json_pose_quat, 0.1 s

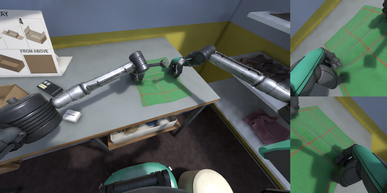R 607 -302 796, 3 2 -100, 97 24 3, 30, tips 15 24 124, 21 69 126, 4 69 125, -12 68 122, -28 70 109. L 591 -92 795, 2 -1 -100, -100 4 -2, 23, tips 16 -30 124, 21 -68 125, 4 -69 125, -13 -66 122, -27 -68 109. Base. Head -12 42. Camera 167 -17 1220, 58 -15 -80, -20 -98 4
{"right": {"position": [0.607, -0.302, 0.796], "rotation": [0.005, 0.614, 0.789, 0.018], "gripper": 0.030, "thumb": [0.015, 0.024, 0.124], "index": [0.021, 0.069, 0.126], "middle": [0.004, 0.069, 0.125], "ring": [-0.012, 0.068, 0.122], "little": [-0.028, 0.070, 0.109]}, "left": {"position": [0.591, -0.092, 0.795], "rotation": [0.006, -0.694, 0.720, -0.011], "gripper": 0.023, "thumb": [0.016, -0.030, 0.124], "index": [0.021, -0.068, 0.125], "middle": [0.004, -0.069, 0.125], "ring": [-0.013, -0.066, 0.122], "little": [-0.027, -0.068, 0.109]}, "base": [0.000, 0.000, 0.000], "head": [-0.209, 0.732]}

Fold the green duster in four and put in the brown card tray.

{"right": {"position": [0.607, -0.302, 0.794], "gripper": 0.006, "thumb": [0.016, 0.042, 0.120], "index": [0.021, 0.059, 0.123], "middle": [0.004, 0.065, 0.123], "ring": [-0.012, 0.063, 0.122], "little": [-0.028, 0.065, 0.109]}, "left": {"position": [0.591, -0.092, 0.794], "gripper": 0.027, "thumb": [0.015, -0.026, 0.124], "index": [0.021, -0.067, 0.125], "middle": [0.004, -0.068, 0.125], "ring": [-0.013, -0.068, 0.122], "little": [-0.027, -0.071, 0.109]}}
